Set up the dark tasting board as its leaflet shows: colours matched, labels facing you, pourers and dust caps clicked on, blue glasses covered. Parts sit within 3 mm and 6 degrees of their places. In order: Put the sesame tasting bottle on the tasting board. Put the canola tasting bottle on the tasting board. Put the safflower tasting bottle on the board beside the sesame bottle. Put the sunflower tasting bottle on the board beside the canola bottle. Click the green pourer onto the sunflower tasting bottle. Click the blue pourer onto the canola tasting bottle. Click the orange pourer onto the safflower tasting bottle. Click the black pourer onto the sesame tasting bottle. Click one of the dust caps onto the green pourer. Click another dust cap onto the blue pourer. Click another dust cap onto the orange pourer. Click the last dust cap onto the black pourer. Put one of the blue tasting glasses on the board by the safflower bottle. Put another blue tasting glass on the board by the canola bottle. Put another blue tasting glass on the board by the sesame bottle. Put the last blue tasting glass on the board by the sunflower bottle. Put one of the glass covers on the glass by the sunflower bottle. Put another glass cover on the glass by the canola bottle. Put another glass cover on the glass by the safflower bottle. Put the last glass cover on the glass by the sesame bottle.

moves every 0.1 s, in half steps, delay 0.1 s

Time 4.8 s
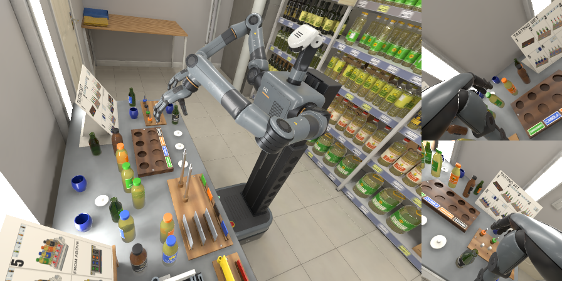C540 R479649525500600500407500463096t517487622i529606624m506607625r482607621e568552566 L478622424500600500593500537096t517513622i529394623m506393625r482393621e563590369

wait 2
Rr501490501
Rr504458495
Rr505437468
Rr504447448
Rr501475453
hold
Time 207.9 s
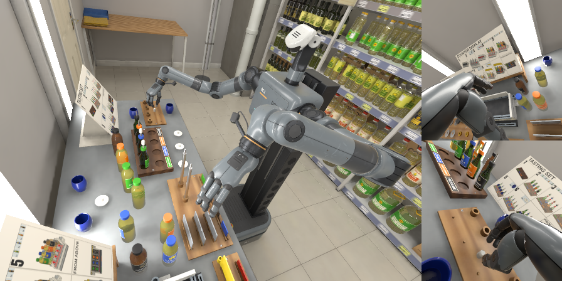C540 R437691547500600500438500422024t517527624i525567624m506567624r487540566e535650550 L523612329500600500568500573096t517513622i529394623m506393625r482393621e627581341

R500500500
hold
R500504500
R503510500
R503518500
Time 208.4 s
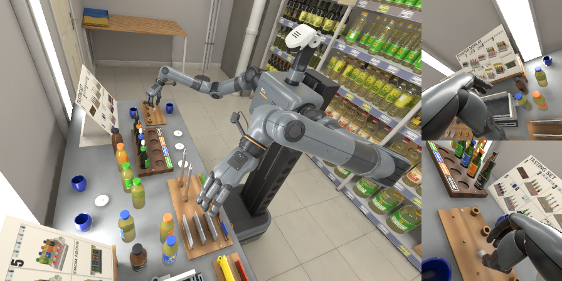C540 R437691547500600500438500422024t517527624i525567624m506567624r487540566e535650550 L523612329500600500568500573096t517513622i529394623m506393625r482393621e627581341

R503522500
R500524500
R500524500
R500518500
R500512500t500504500i500498500m500498500
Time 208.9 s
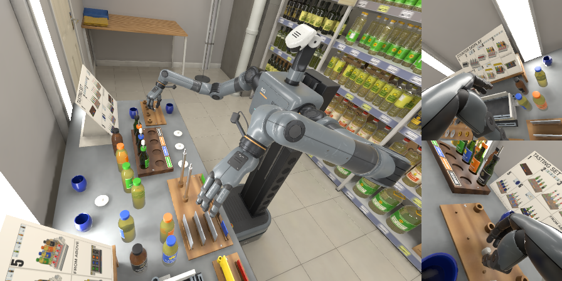C540 R437697547500600500438500422024t517527624i525567624m506567624r487540566e536651549 L523612329500600500568500573096t517513622i529394623m506393625r482393621e627581341

R500508500t500506500i500496500m500496500
R500504500m500496500
Rt500505500i500496500m500496500
Rt500505500i500496500m500496500
Rt500505500i500496500m500496500
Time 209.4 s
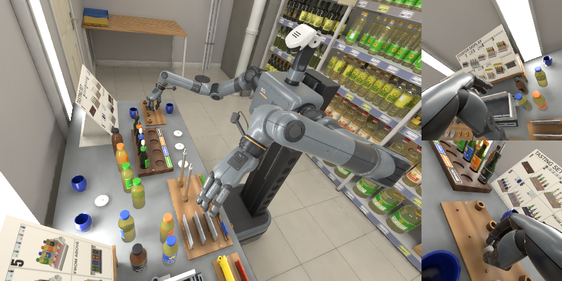C540 R437699547500600500438500422013t517533624i525562624m506562624r487540566e536651549 L523612329500600500568500573096t517513622i529394623m506393625r482393621e627581341

Rt500505500i500496500m500495500
Rt500500499i500500499m500495500
Rt500507498i500497499m500498499
Rt501515495i500494498m500495497r500500497
Rt501516495
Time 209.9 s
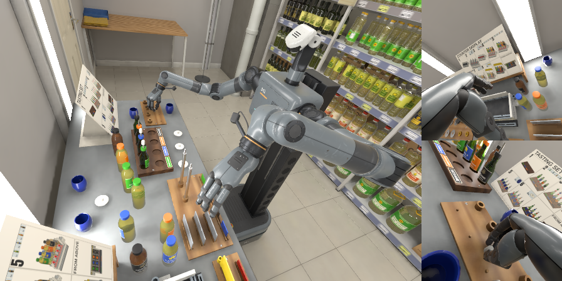C540 R437699547500600500438500422008t517534624i525560624m506559625r487540566e536651549 L523612328500600500568500573096t517513622i529394623m506393625r482393621e627581341

Rt502514495r500500497
Ri499493498m500493497r500500497
Rr500500497
R501490499
R500478494r500500497
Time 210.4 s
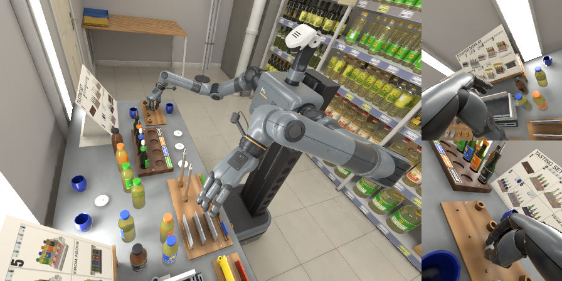C540 R437699547500600500438500422006t517538623i525560625m506560625r487540562e536651549 L523612329500600500568500573096t517513622i529394623m506393625r482393621e627581341

R500462480
R500448463t502514495i499492497r500501497
R501438445m500492496
R501434431t502515495e497508483
R500434424t502516494i499492497r500501499
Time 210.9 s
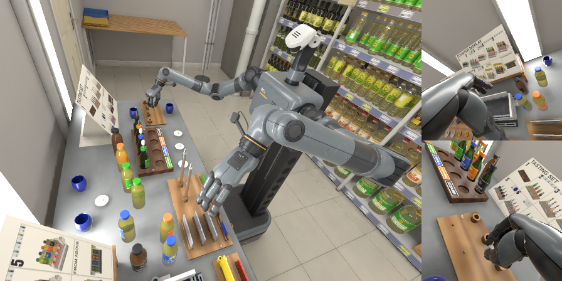C540 R437688539500600500438500422006t517537623i525559624m506559624r487541558e536652549 L523612329500600500568500573096t517513622i529394623m506393625r482393621e627581341

R498434422t502518493i499491497m500491496
R500438421r500501499
R501440419
R500440418
R498442417
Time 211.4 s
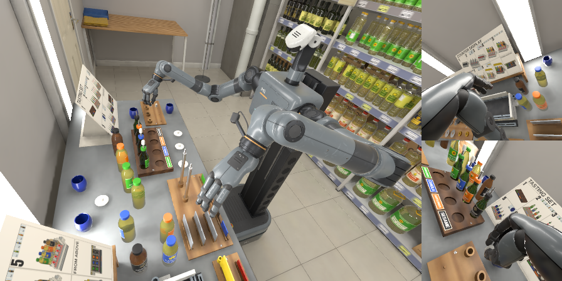C540 R437669516500600500438500422005t517538623i525559624m506559624r486542556e531652542 L523612329500600500568500573096t517513622i529394623m506393625r482393621e627581341

R500444415
R500444415
R500444412
R500448412
R500454412499500501500
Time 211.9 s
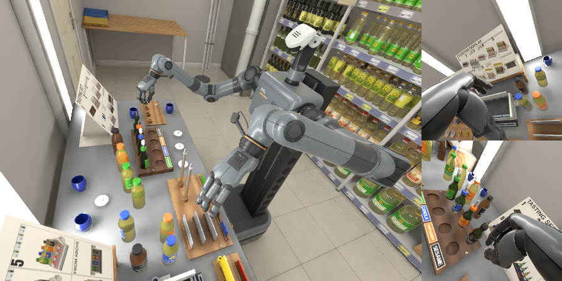C540 R437655495500600500437500422005t517538623i525559624m506559624r486542556e525649535 L523612329500600500568500573096t517513622i529394623m506393625r482393621e627581341

R500460409
R498474405
R498490402
R500504412
R501512425
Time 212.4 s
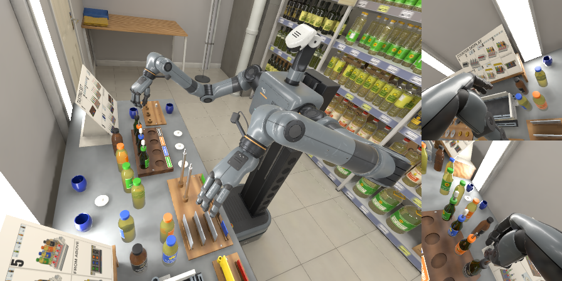C540 R437646467499600500438500422005t517538623i525559624m506559624r486542556e517644520 L523612328500600500568500573096t517513622i529394623m506393625r482393621e627581341

R500518449
R500516475
R500510492
hold
R501500501500502500500
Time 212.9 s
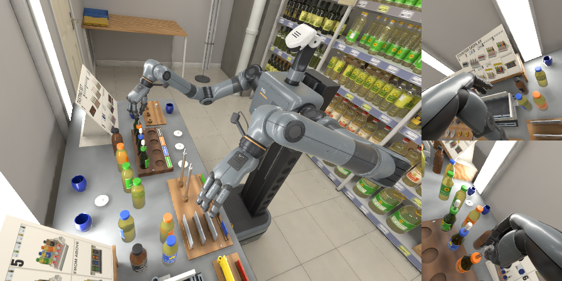C540 R437650457499600500438499422005t517538623i525559624m506559624r486542556e517644517 L523612328500600500568500573096t517513622i529394623m506393625r482393621e627581341

hold
R500500500
hold
R504504501
R507508504
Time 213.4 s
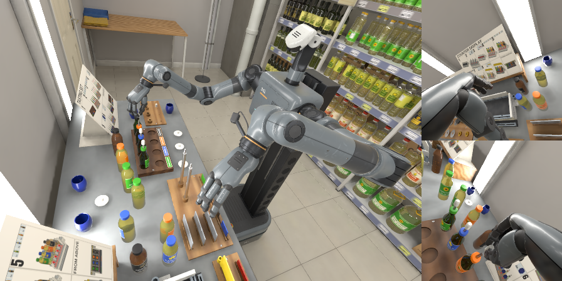C540 R437650457499600500437499422005t517538623i525559624m506559624r486542556e517644517 L523612328500600500568500573096t517513622i529394623m506393625r482393621e627581341

R506512503
R501514501
R500514500
R499514499
R496512499t503517494i499490497
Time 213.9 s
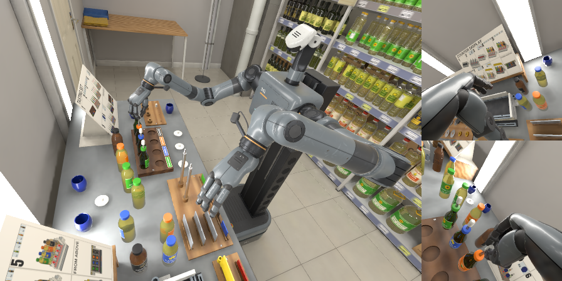C540 R437654458499600500437499422005t517538623i525559624m506559624r486542556e519646518 L523612328500600500568500573096t517513622i529394623m506393625r482393621e627581341

R494510500
R494510500
R496510499
hold
hold
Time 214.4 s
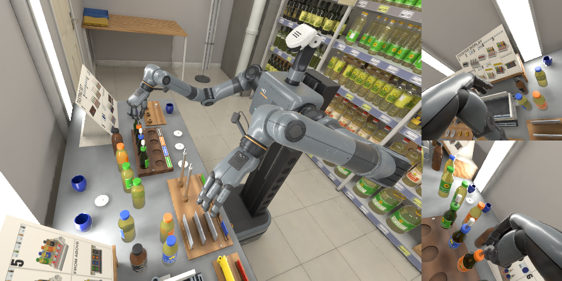C540 R436655458499600500437499422005t517537623i525559624m506559624r486542556e519646517 L523612329500600500568500573096t517513622i529394623m506393625r482393621e627581341

hold
hold
hold
hold
R504502501
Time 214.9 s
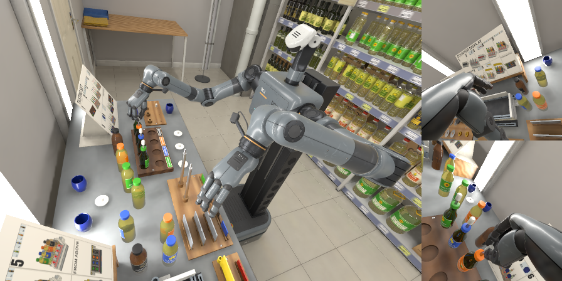C540 R436656458499600500437499422005t517537623i525559625m506559624r486542556e519647517 L523612328500600500568500573096t517513622i529394623m506393625r482393621e627581341

R504510501
R503516500
R500518500
R501518501
R501522501
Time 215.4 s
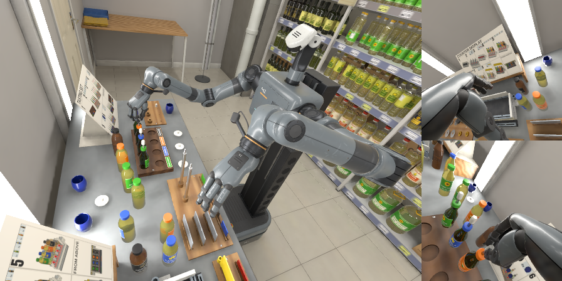C540 R437658458498600499437498423005t517537623i525559624m506559624r486542556e520648518 L523612329500600500568500573096t517513622i529394623m506393625r482393621e627581341

hold
hold
R500508500
R500498500
R500492500
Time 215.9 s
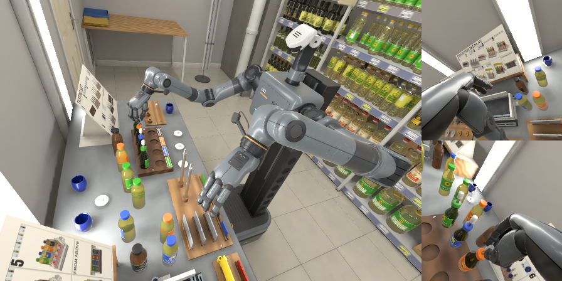C540 R437658458499600499437499422005t517537623i525559624m506559624r486542556e520648518 L523612329500600500568500573096t517513622i529394623m506393625r482393621e627581341

R500488500
R500488500
R501492501
hold
hold
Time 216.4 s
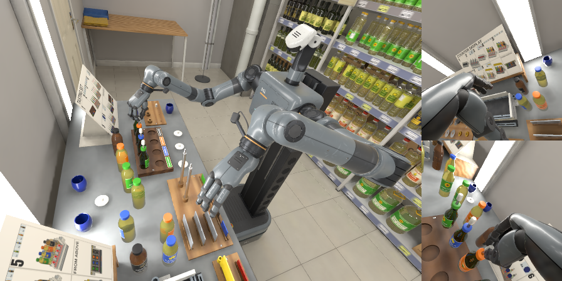C540 R437656458499600500437499422005t517537623i525559625m506559624r486542556e519647518 L523612328500600500568500573096t517513622i529394623m506393625r482393621e627581341

R500506500
R500510500
R500508500
R500506500t502514495i499493497m500493497
Rt501505499i500497499m500498499
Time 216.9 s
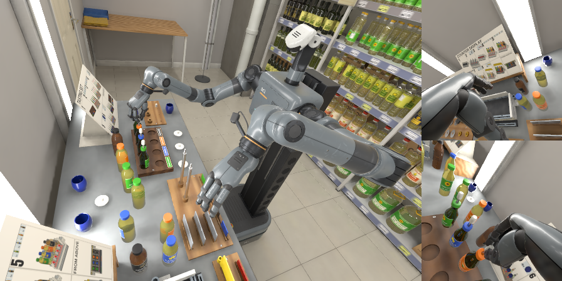C540 R437658458499600500437499422005t517537623i525559625m506559624r486542556e520648518 L523612328500600500568500573096t517513622i529394623m506393625r482393621e627581341

Rt500499500i500501500m500501500
Rt500499500i500501500m500501500
Rt500498500i500502500m500502500
Rt500498500i500503500m500503500
Rt500494500i501506500m500506500r500499502
Rt500494500i500504500m500506500r500499505
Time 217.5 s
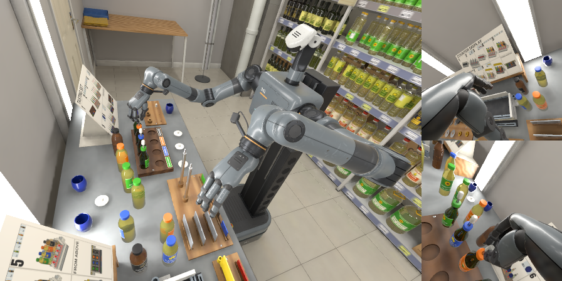C540 R437658458499600500437499422011t517534624i525561625m506561624r486542556e520648518 L523612328500600500568500573096t517513622i529394623m506393625r482393621e627581341

Rm500503500r500499505
Rt500498500m500500501r500499505
Rr500499505
Rm500499500r500499505
hold
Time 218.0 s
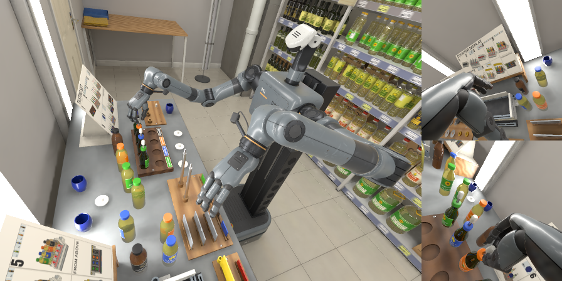C540 R437658458499600500437499422021t517528624i525565625m506566625r487541563e520648518 L523612328500600500568500573096t517513622i529394623m506393625r482393621e627581341

hold
R501492501
R501482501t500498500i500502500m500502500e497496492
R500464503
R501450507
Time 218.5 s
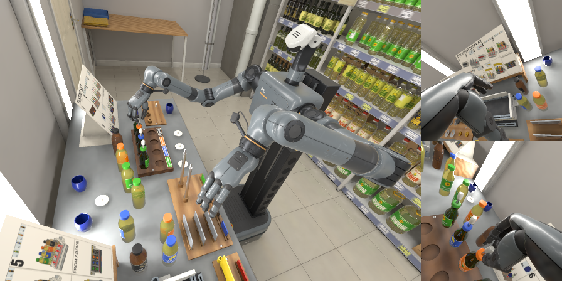C540 R437656458499600500437499422022t517528624i525566625m506566624r487540566e519647517 L523612329500600500568500573096t517513622i529394623m506393625r482393621e627581341

R502444530
R500446551500502500500
R500458574500504500500
R500470591500504500500
R500490599499504499500
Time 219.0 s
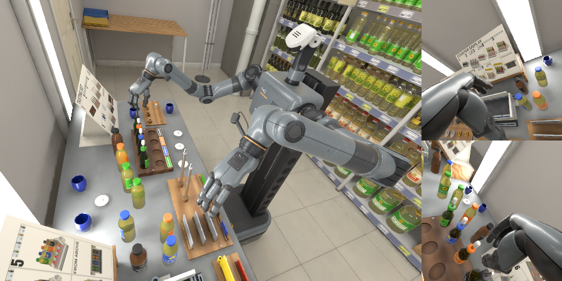C540 R437643468499600500436499423024t517526624i525567625m506567624r487540566e517644521 L523612328500600500568500573096t517513622i529394623m506393625r482393621e627581341

R500508599501504499500
R499524598501504499500
R500532596500504500500
R500538596500506500500
R500540596
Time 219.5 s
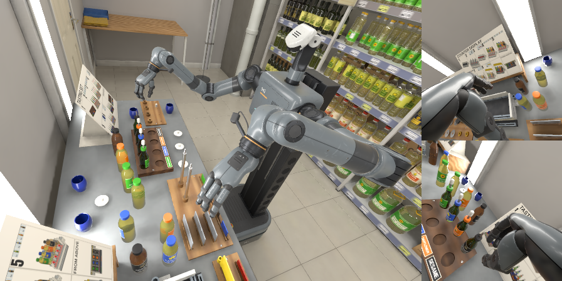C540 R437647497499600499432499426024t517526624i525567625m506567624r487540566e525647536 L523612328500600500568500573096t517513622i529394623m506393625r482393621e627581341

R500542596501504499500
R500542593501506499500
R500544593500506500500
R499544592500504500500
R500546593500504500500
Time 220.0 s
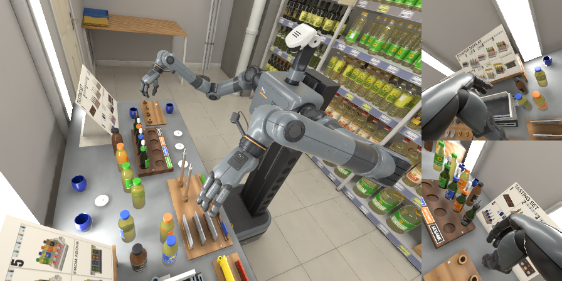C540 R437658520499600499429499429024t517526624i525567625m506567624r487540566e531649544 L523612329500600500568500573096t517513622i529394623m506393625r482393621e627581341

R500548593500504500500
R500554588500504500500
R499556583501504501500
R500562582503504500500
R500566576503504500500
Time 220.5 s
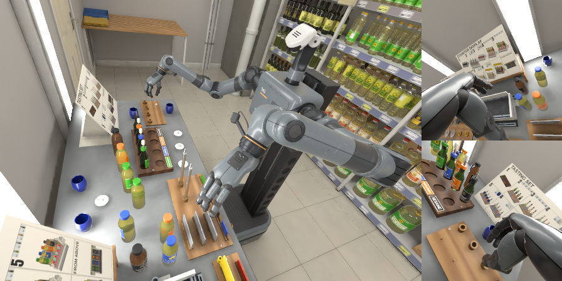C540 R437673547499600500427499432024t517526624i525567625m506567624r487540566e536649552 L523612329500600500568500573096t517513622i529394623m506393625r482393621e627581341

R500566568500504500500
R500560557500504500500
R502548535
R501536516
R500518503
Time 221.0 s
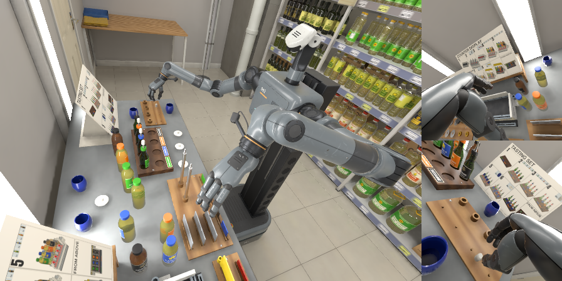C540 R437688561500600500425500434024t517526624i525567625m506567624r487540566e536648553 L523612329500600500568500573096t517513622i529394623m506393625r482393621e627581341

R500504500
R500500500
hold
hold
R501504499
R503510497
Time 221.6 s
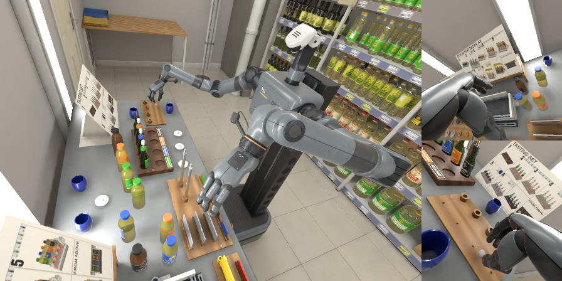C540 R437691562500600500425500434024t517526624i525567625m506567624r487540566e537648553 L523612329500600500568500573096t517513622i529394623m506393625r482393621e627581341

R503518500
R501524501
R500524500
R501524499
R501518499
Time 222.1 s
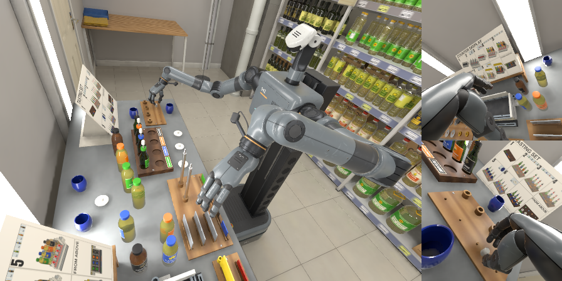C540 R437696561500600500425500434024t517526624i525567625m506567624r487540566e537649552 L523612329500600500568500573096t517513622i529394623m506393625r482393621e627581341

R500514500t500504500i500498500m500498500
R500508500t500506500i500495500m500495500
R500506500t500506500
Rt500505500i500495500m500495500
Rt500505500i500495500m500495500
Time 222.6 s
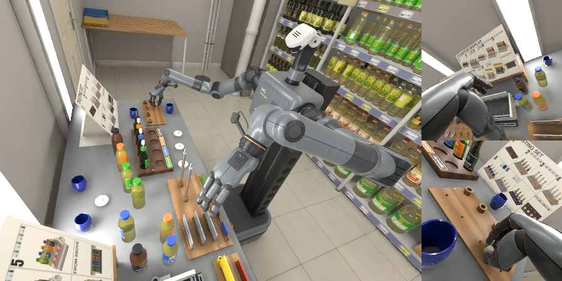C540 R438699561500600500425500434016t517531624i525563625m506563624r487540566e537650551 L523612329500600500568500573096t517513622i529394623m506393625r482393621e627581341

Rt500505500i500495500m500495500
Rt500505500i500495500m500495500
Rt500502499i500499499m500500499
Rt501509497i500496498m500497498r500500499
Rt502517494i499493497m500494497r500500497
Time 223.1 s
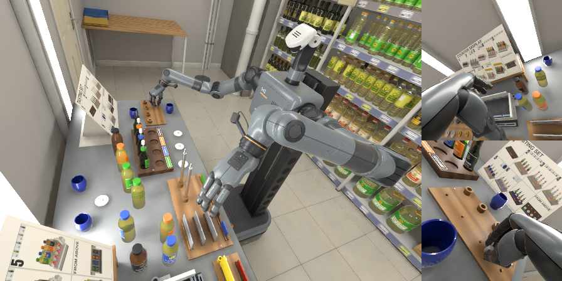C540 R437699561500600500425500434009t516534624i525559625m506559625r487540566e537650551 L523612328500600500568500573096t517513622i529394623m506393625r482393621e627581341

Rt503521492i499490496m500491496
Rt502519493r500500497
Ri499489496r500500497
R500498500r500500497
R500490497r500500497
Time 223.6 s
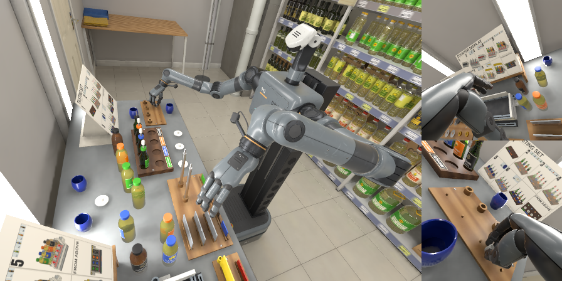C540 R437699561500600500425500434005t516537623i525559624m506558624r487540563e537650551 L523612329500600500568500573096t517513622i529394623m506393625r482393621e627581341

R500478494
R499460479t503518493r500501497e504508496
R496446459e504510490
R494438438500500500500
R493434425r500501498
